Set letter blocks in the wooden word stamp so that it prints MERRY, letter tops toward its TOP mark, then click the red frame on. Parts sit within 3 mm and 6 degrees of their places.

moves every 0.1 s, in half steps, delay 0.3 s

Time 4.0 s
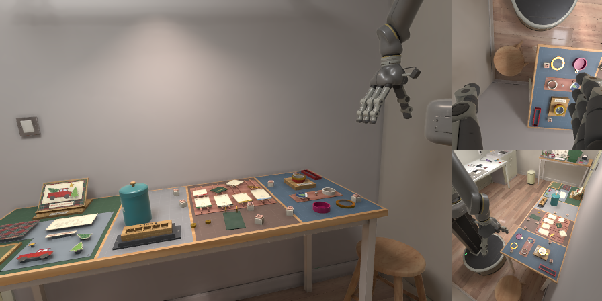C512 R647528477500600500403500476153t500408676i530590678m500590678r470590678e640396401

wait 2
R503500500 B500500501
B500500502
R503500500 B500500503
R503500500 B500500504
R506500499500502500500 B500500506
R506500499 B500500507
R508500499500502500500 B500500507
R513500500500502500500 B500500507
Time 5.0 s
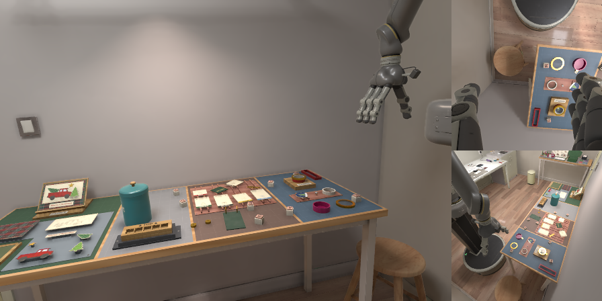C512 R647528477500600500403500475153t500408676i530590678m500590678r470590678e640396401

R514500501500504500500 B500500509
R513498500 B500500510
R513498500500502500500 B500500511
R518500500500504500500 B500500511
R521500499500504500500 B500500512
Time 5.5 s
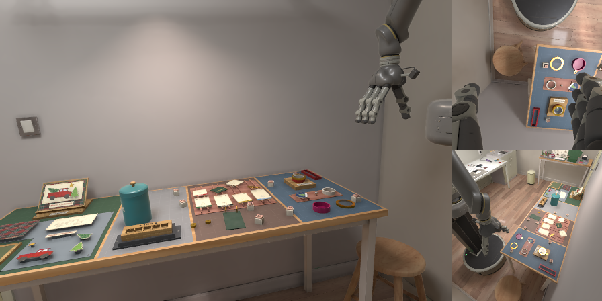C512 R646528477500600500403500475153t500408676i530590678m500590678r470590678e639396401

R521500499500504500500 B500500513
R520500501500506500500 B500500514
R523500501500506500500 B500500515
R526500500500506500500 B500500515
R526500500500506500500 B500500516
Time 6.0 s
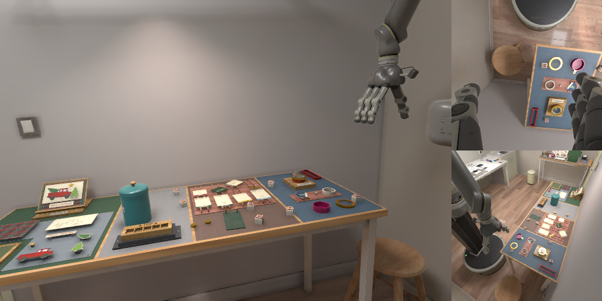C512 R645528477500600500403500474153t500408676i530590678m500590678r470590678e638396401

R528500500500506500500 B500500517
R528500500500506500500 B500500518
R531500500500506500500 B500500518
R533500501501506498500 B500500519
R533500501501506498500 B500500520
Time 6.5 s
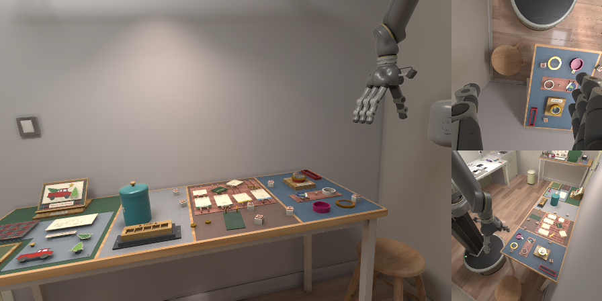C512 R643528477499600500403499474153t500408676i530590678m500590678r470590678e637396401

R533500501500508500500 B500500520
R536500501500508500500 B500500520
R538500500500508500500 B500500521
R537500499500508500500 B500500522
R536500501500508500500 B500500523
